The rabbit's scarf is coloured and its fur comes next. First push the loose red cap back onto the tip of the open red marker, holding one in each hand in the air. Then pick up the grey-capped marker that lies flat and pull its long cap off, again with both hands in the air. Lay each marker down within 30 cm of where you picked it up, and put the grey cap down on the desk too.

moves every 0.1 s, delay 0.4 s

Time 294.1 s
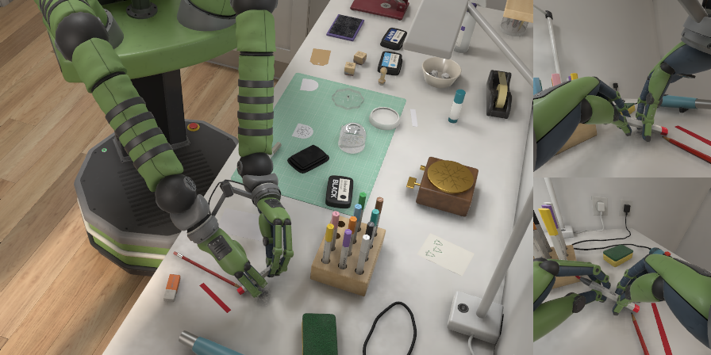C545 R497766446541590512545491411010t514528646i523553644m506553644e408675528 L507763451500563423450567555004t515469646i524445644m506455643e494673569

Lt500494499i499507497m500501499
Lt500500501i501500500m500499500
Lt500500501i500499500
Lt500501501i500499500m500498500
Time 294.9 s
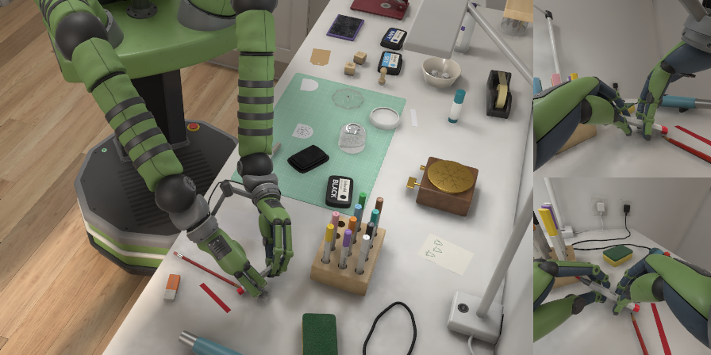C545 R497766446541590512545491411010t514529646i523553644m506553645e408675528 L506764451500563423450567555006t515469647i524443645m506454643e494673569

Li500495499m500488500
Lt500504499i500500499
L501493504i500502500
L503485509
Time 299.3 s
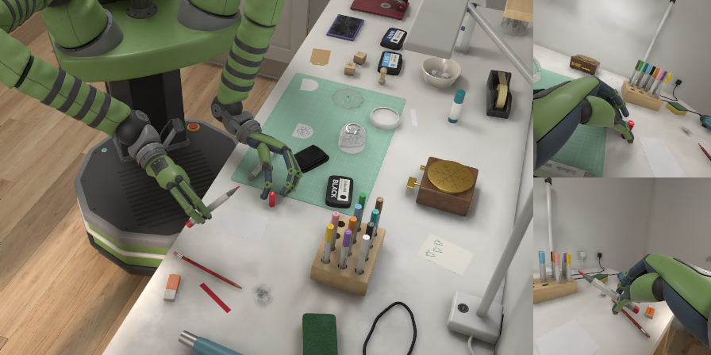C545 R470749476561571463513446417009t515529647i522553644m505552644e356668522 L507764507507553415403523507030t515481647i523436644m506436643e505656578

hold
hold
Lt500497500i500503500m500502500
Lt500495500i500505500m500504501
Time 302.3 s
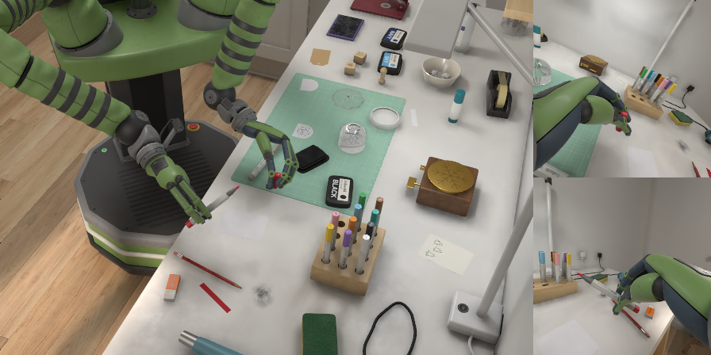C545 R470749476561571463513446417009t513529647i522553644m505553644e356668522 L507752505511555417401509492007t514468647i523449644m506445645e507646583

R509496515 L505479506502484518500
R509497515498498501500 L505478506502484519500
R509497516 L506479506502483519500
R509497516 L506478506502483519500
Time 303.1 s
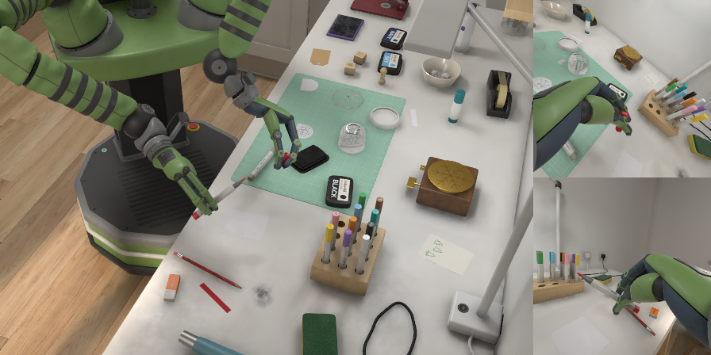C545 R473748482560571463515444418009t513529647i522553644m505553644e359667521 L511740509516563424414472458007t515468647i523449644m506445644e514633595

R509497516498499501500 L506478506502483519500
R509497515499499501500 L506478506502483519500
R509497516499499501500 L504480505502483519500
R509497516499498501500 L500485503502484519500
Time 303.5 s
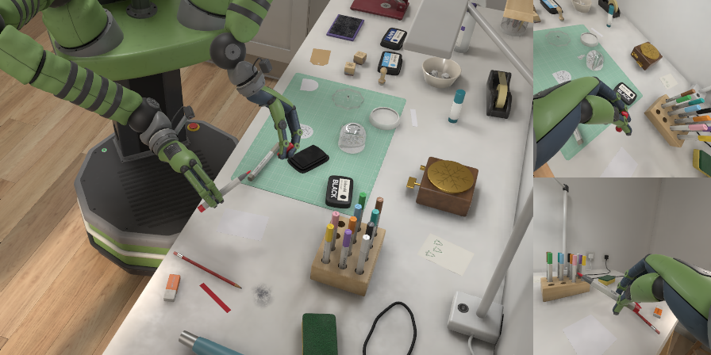C545 R476748487560571463517443419009t513529647i522553644m505553644e361667521 L513734511517567428430457444007t515468647i523449644m506445644e518629601

R509497516 L494490499502484518500
R509497515498498501500t502520498 L487499495502485517500
R509497514 L481505491502486515500
R506497511499499501500 L483507492502490511500
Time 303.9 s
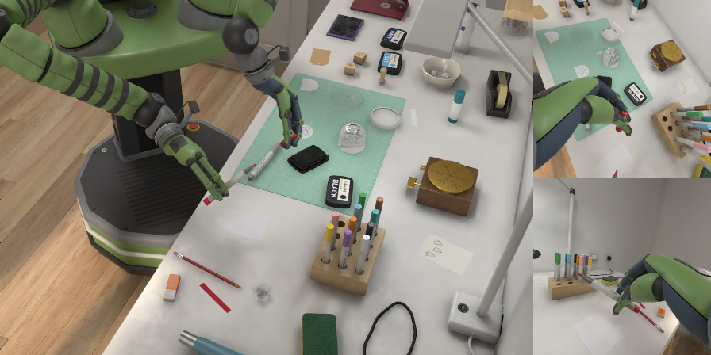C545 R478747491560571463518443420009t513529647i522553644m505553644e364666521 L515728512516572432451446432007t515468647i523449644m506445644e521627607

hold
Lt501481498i497513494m500510495
hold
hold
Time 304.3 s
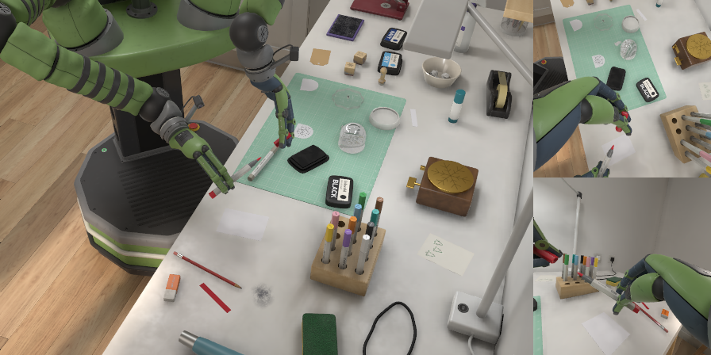C545 R481746496560571462520441421009t514529647i522553645m505553644e366666521 L511728511513575436473440425007t515468647i523449644m506445644e524629606

R500499501
L499500500500500499500
L495501498502499495500
L490503496505498489500
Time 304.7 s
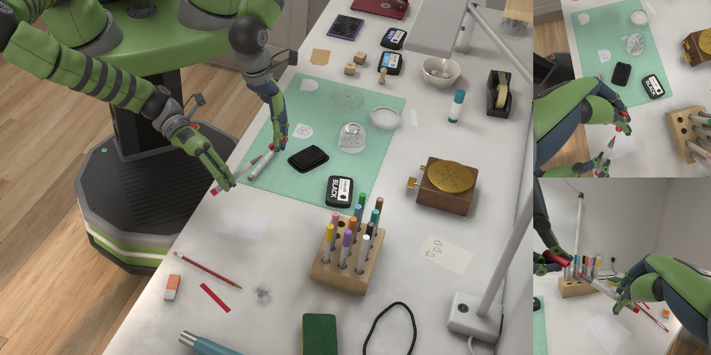C545 R482746497560571463521442422009t514529647i522553645m505553644e367666521 L509729510512576437477440423006t514468647i522449644m506445644e524631604

L486504494506497486500
L483504493506497486500
L484504494504497489500
L486504495503498493500
L487504496
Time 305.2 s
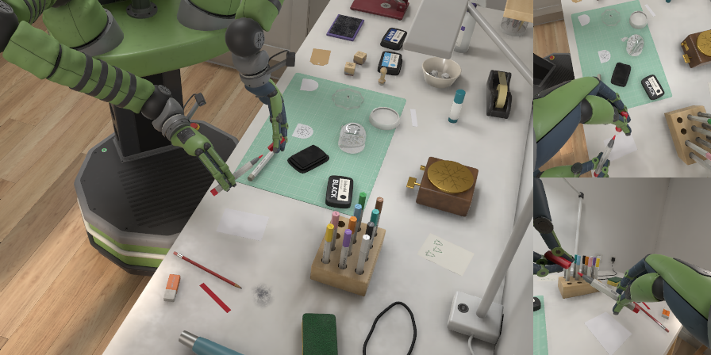C545 R482746497560571463521442422009t514529647i522553645m505553644e367665521 L508730509515577438476442422006t514468647i522449644m506445644e522631602

L488504496
L490503497
L493502498
L495502499
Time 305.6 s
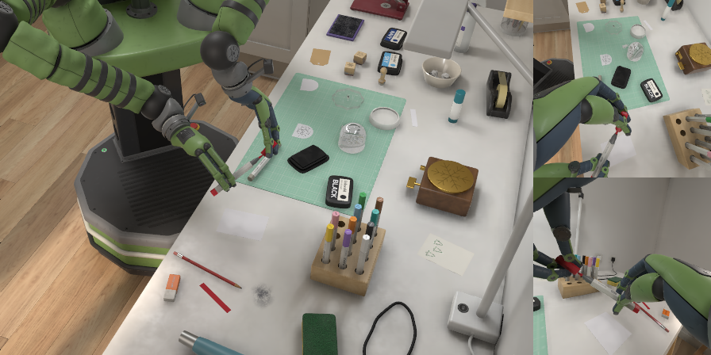C545 R482746497560571463521442421009t514529647i522553645m505553644e368665521 L504731507527578443471450418006t514468647i522449644m506445644e513634594

hold
L498501499
L500501499
L501501499t503481498
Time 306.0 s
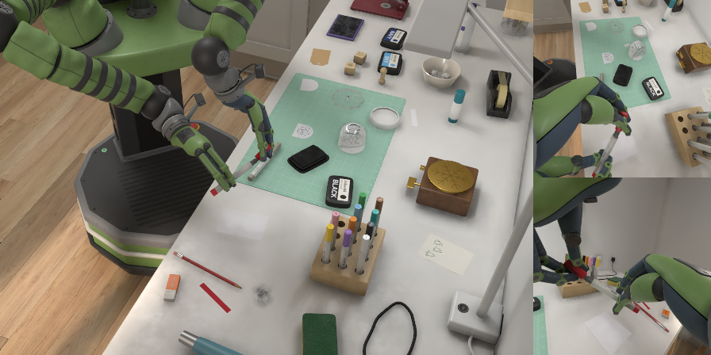C545 R482746497560571463521442421009t514529647i522553645m505553644e368665521 L501733506528578444471451418006t514468647i522449644m506445644e511636591

L501502499
hold
L501501500
L500500500
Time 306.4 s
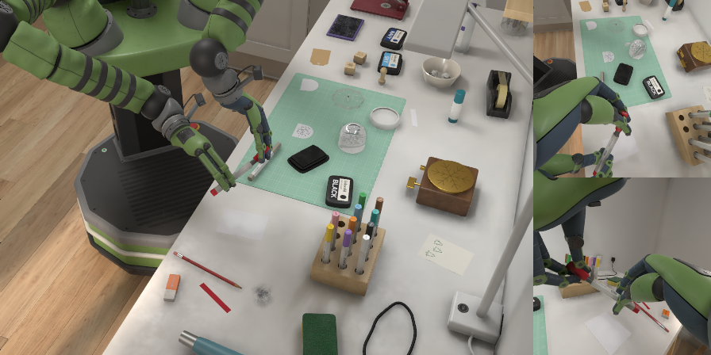C545 R481746497560571463521442421009t514529647i522553645m505553644e367665521 L500733505528578444471451418006t514468647i522449644m506445644e511637591

hold
L498499501
hold
hold
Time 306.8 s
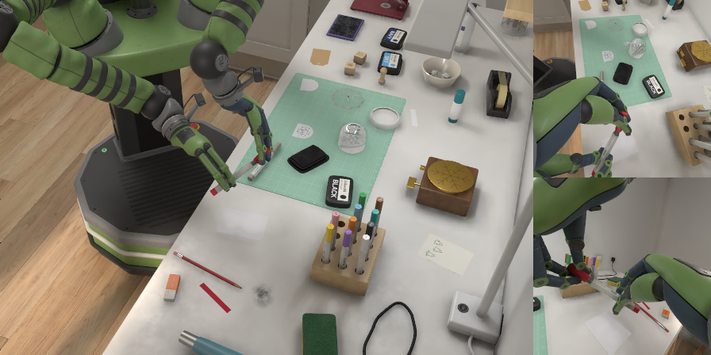C545 R482746497560571463521442421009t514529647i522553645m505553644e368665522 L501734505528578444471451418006t515468647i522449644m506445644e511637590

L499499501
hold
hold
Rt502529497i497482491m500485492 L500499501499502503500t504472496i497517492m499513494
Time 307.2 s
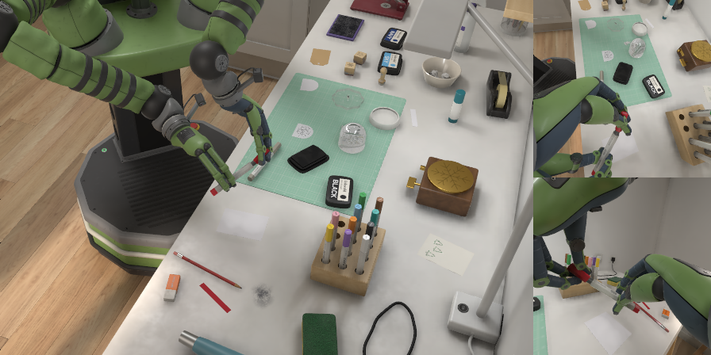C545 R482746497560571463520442421009t514529647i522553645m505553644e368665521 L500734505528578444471451418006t515468647i522449644m506445644e510637590

Rt502531496i497481490m500485491 L500500500498505507500t504469495i497518491m499514493
L501501500498507510500
Rm500484491 L500502499498508511500t503478497i498515493m500512494
L499503499499506508500t503482498i498513495m501511495
L496503498499504505500
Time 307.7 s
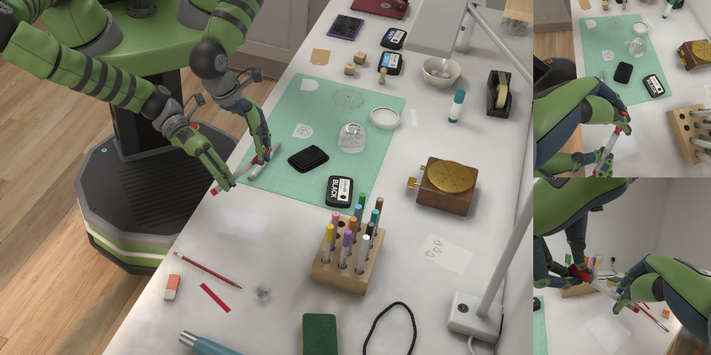C545 R482746497560571463521442421008t514531647i522553645m505553644e368665521 L500734505527578444471451418005t515467647i522449644m505445644e510637590

L494503497i497512494
L493503497
L492503496t502479497i496514494m499512494
L491504496t502476496i496516493m499513493
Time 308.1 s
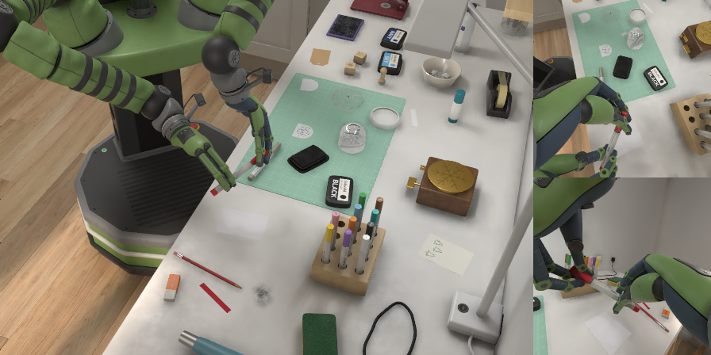C545 R482746497560571463521442421007t514531647i523553644m506553644e368665521 L499735504515579440470446421005t515467647i524449644m506445645e516637593

L492503497t502473495i496518491m499514492
Lt502472495i495520490m499515492
Rt505530496 Li495519491
hold
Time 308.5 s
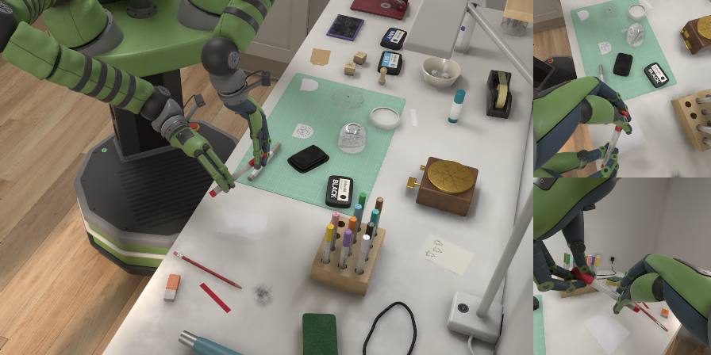C545 R481747496559571462520442421007t513531647i522553644m506553644e367666521 L498736503513579440470446422005t516466647i524448644m507445645e516637593

hold
hold
L494503498
L492505496
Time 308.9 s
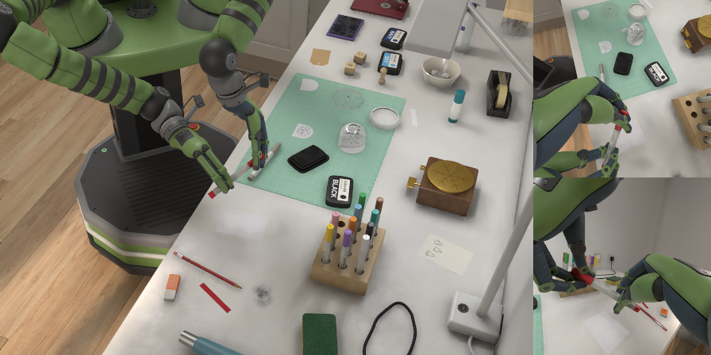C545 R481747496559571462520442421007t513531647i522553644m506553644e367666521 L497736503514579440470446422003t516464647i523448644m507444644e515638592

hold
L492504497
hold
hold
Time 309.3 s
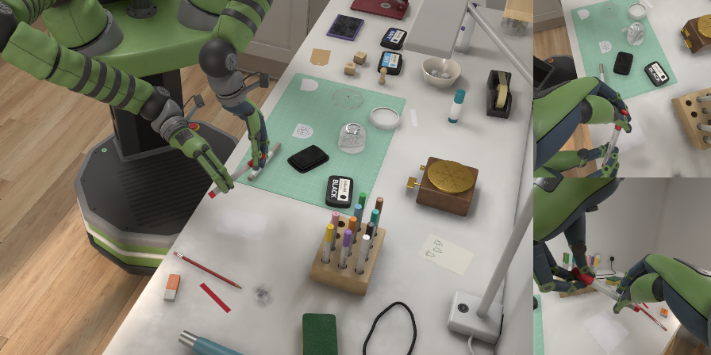C545 R480747496559571462520442421007t513532648i522553644m506553644e367666521 L497736502514579440470446422003t516464647i524448644m507444644e515638592

Lt500475495m498516492
hold
L495502499
Rt506529495 L499500501
L503497504
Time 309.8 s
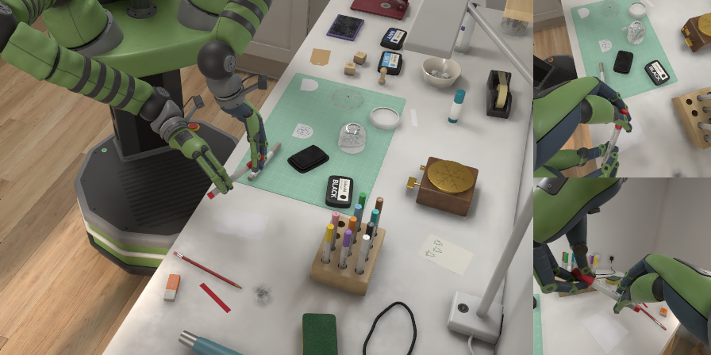C545 R480747496559572462520442421006t513532648i522553644m506553644e367666521 L496737502514579440470446422002t517463647i524448644m507444644e515639591

L507495506t499475495
L508494507
L507496506
hold
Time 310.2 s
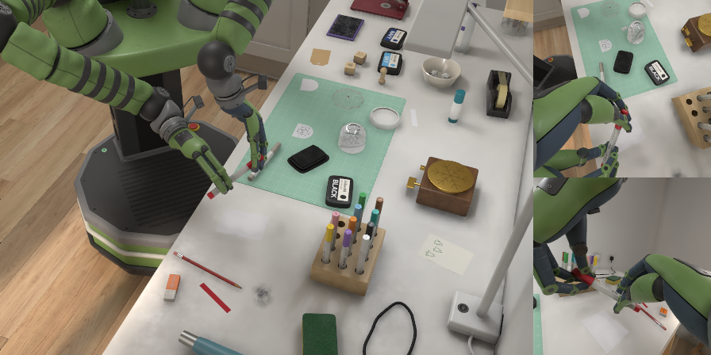C545 R480747496559572462520442421006t513532647i522553644m506553644e367666521 L496737502514579440470446422002t517463647i524448644m505445644e515639591

hold
hold
hold
Lt501487498i498509496m501508496
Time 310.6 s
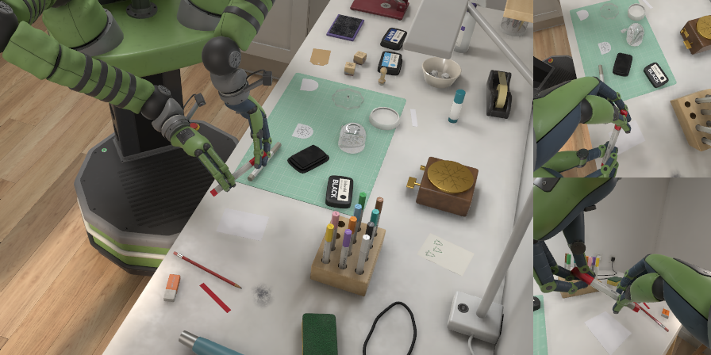C545 R482746497560571463520442421007t514531647i523553644m506553644e368666521 L498735503513579440470445422003t515464647i524448644m505445645e516637593

Lt500499500i500501500m500501500
Lt500501500i500499500m500499500
Li500499500m499498500
Lt500500501i500499499m500498499
Lt500501500i500499499m500497499
Lt500510500i500492499m500493499
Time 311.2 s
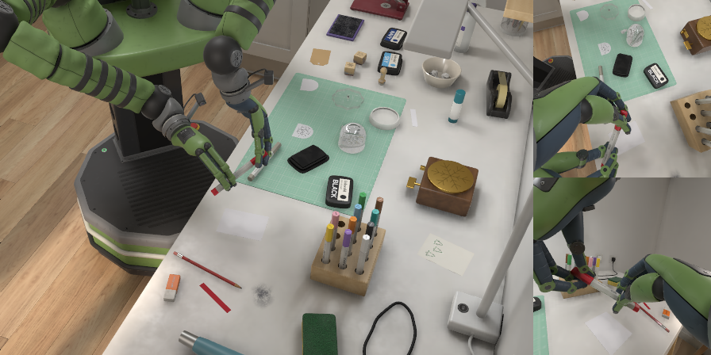C545 R482746497560571463521442422007t514531647i523553644m506553644e368666521 L499735504513579440470445422006t515466646i524447644m505444645e517637594

R500499501 Lt501518499i500486499m501490499
Li499490500m501494500
Lt500507500m501498500
Lt500501500i499501501m501501500
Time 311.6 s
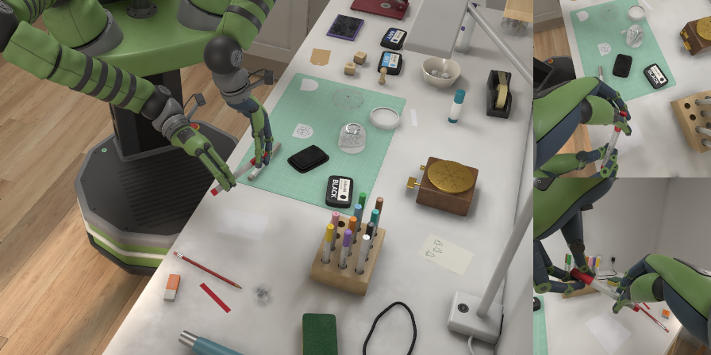C545 R482746497560571463521442422007t514531647i523553644m506553644e368665521 L499735504513579440470445422010t514468647i524445644m505441645e517637594

hold
L503495506i500501500
L507488517
L512483526500501499500
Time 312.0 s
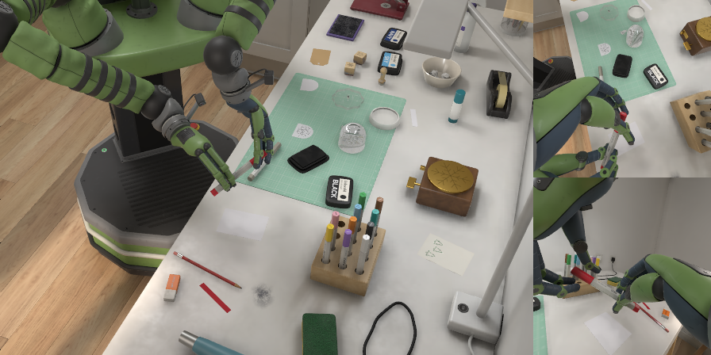C545 R482746497560571463521442421007t514531647i523553644m506553644e368665522 L499735504513579440470446422037t515485647i523433644m506433644e517637594

L514482530500504496500
R496502496500500501500 L514486528500509492500
R489507487502499504500 L513492522499514488500
R489510478505499509500 L512497518499517485500
R497508472508498515500 L511500515499518484500
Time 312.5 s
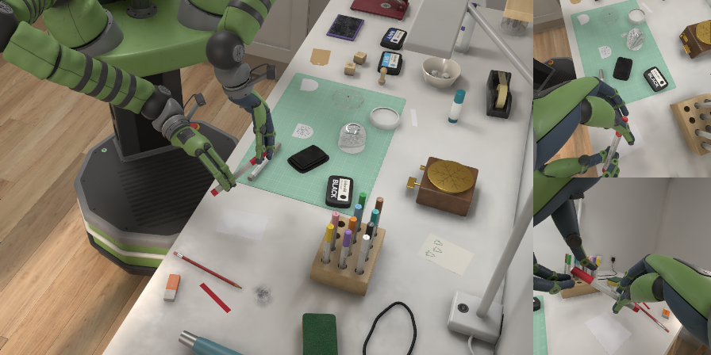C545 R482746497560571463521442421007t514531647i523553644m506553644e368665521 L501733507513579440470446422036t515484647i523434644m506434644e518634597

R508505469511497519500e517471510 L510501514499519483500
R516501469512496521500 L510501514499519483500
R519500469513496522500 L510502514499519483500
R520500469514496522500i497482491m499483490 L510501514499519483500
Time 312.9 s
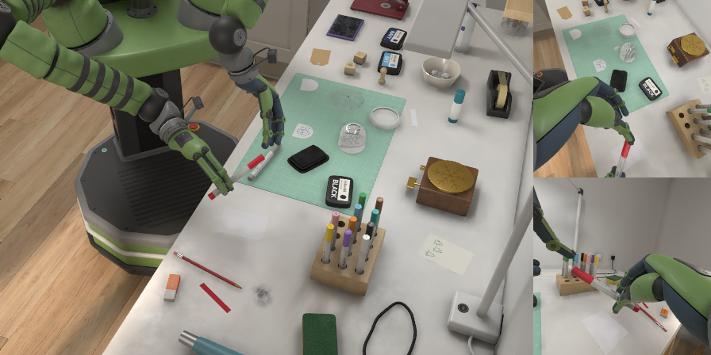C545 R480748494557574464523444421007t514531647i523553644m506553644e366664522 L505730514514577438456449426036t515484647i523434644m506434644e519628603

R519498471513496521500 L510501513500518484500
R518499475511496518500 L508500511500516486500
R515498479509497516500 L508501510500514488500
R514498481508498514500 L507501509499512489500
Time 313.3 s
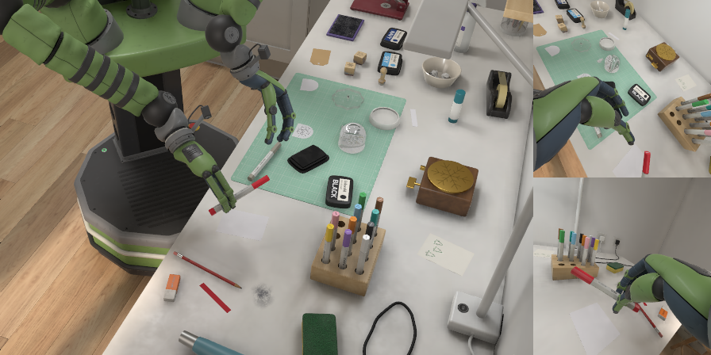C545 R482751485541588475536459416007t515531647i523553644m506553644e373655525 L508730518515574435433458438036t515484647i523434644m506434644e517624606

R513498481507498513500 L507501509499512490500
R514498482507498512500e534510505 L506500508499511490500
R513499482507498512500e520525493 L505500508499511490500e504500502
R515507482508497514500e516543484 L506501508499512489500
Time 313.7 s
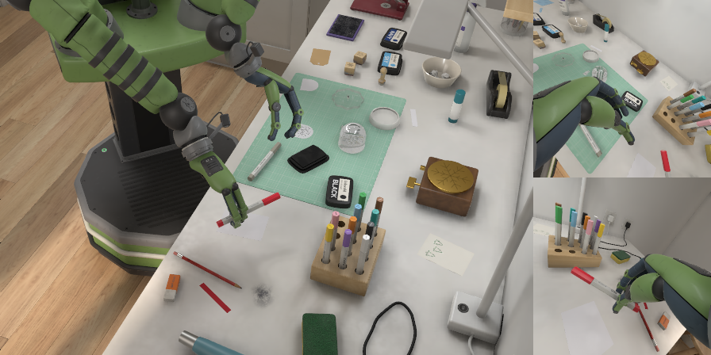C545 R486752477522597488546479414007t515531647i523553644m505553644e389647532 L511731522514572432418470451036t515484647i523434644m506434644e516622608

R517516480510497517500 L508502510499514487500
R520526483511496517500 L510501512499517485500
R519535487510497516500 L510501513499519484500
R515537493508497512500 L510501514499519483500
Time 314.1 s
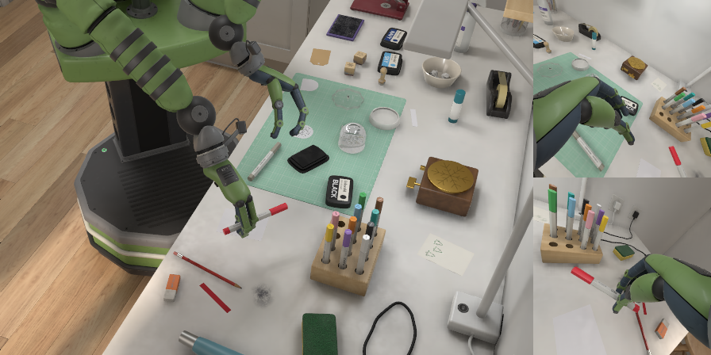C545 R490752471509600495550491414007t515531647i523553644m505553644e401647535 L513731524513570430410479462036t515484647i523434644m506434644e516621610

R511534497505498509500 L510501514499519483500
R506524499 L510501513499519483500
R502514499 L511501511499519483500
L512502508499520483500
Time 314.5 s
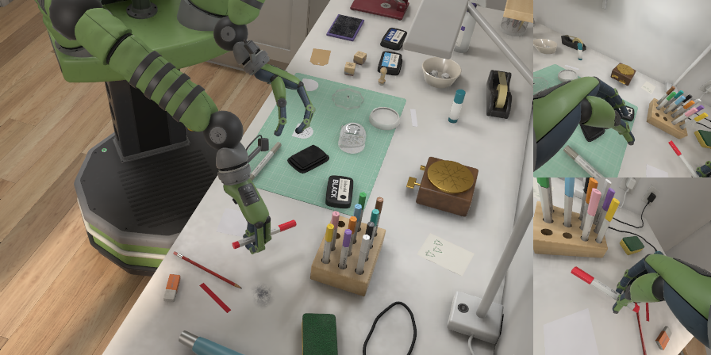C545 R495758466491599505553509415007t515531647i523553644m505553644e409666531 L515731527512568428403493478036t515484647i523434644m506434644e518621611

L513503504499520483500
L514504500499520483500
L515505498499519483500
L516505499499519483500
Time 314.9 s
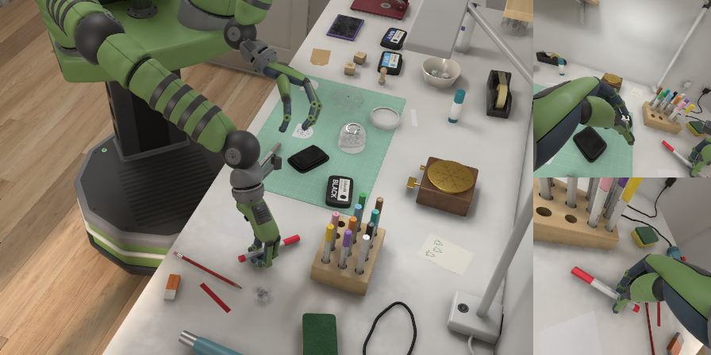C545 R498767465483598510553517417007t515531647i523553644m505553644e417679532 L519732530509566425401511498036t515484647i523434644m506434644e519621612

L516505500499519483500
L516505504499520484500
L516504506499520483500
L516503510499520483500
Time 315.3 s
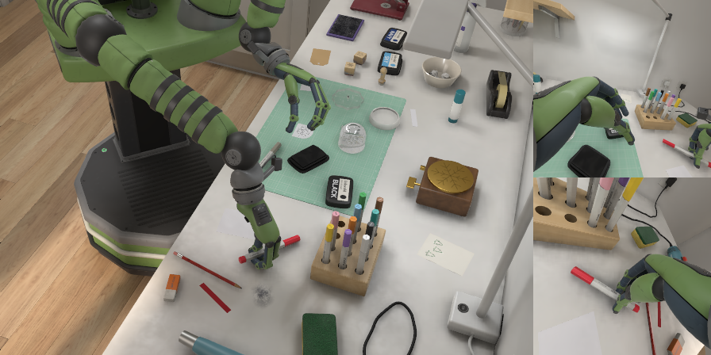C545 R498767465483598509553517417007t514531647i523553644m505553644e417679532 L523733531505565424406529519035t515484647i523434644m506434644e523623613

L515502513499519483500
L513501517499519484500
L510499521499519484500
L505497527499520484500
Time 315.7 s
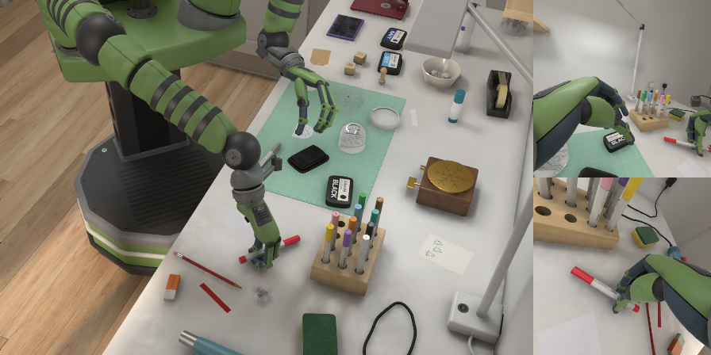C545 R498767465483598509553517417007t514531647i523553644m505553644e417679532 L528735531500564423418544537035t515484647i523434644m506434644e528626614

L499494533499520483500
L496494530499516486500
L495495521499511491500
hold
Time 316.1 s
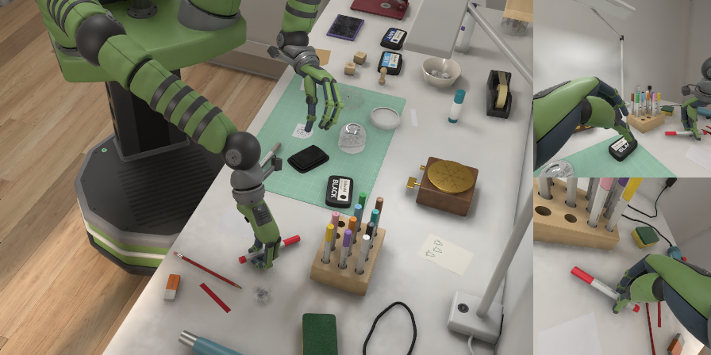C545 R498767465483598509553517417007t514531647i523553644m505553644e417679532 L532736536496564423436557551035t515484647i523434644m506434644e532627617

hold
hold
hold
hold
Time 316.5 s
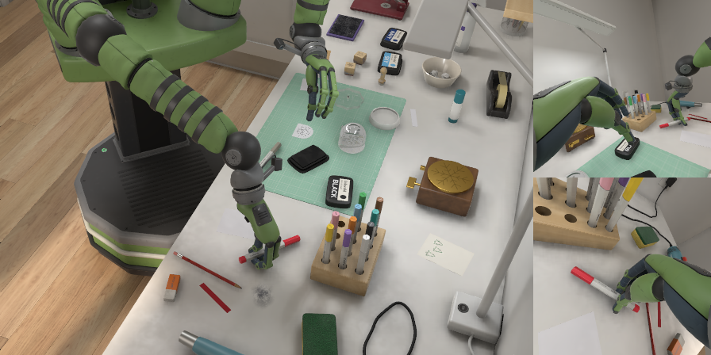C545 R498767465483598509553517417007t514531647i523553644m505553644e417679532 L531734545492565424456566561035t515484647i523434644m506434644e535625623

hold
Rt503530495i497483492
L498499500
hold
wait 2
